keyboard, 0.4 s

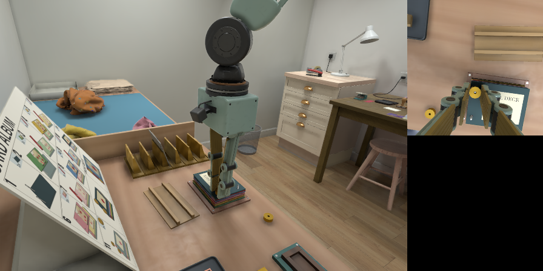R 54 353 497, 0 100 0, -48 0 88, 22. Base. Camera 1218, 1 40 92, 100 -3 0

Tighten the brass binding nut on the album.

> e29 z15
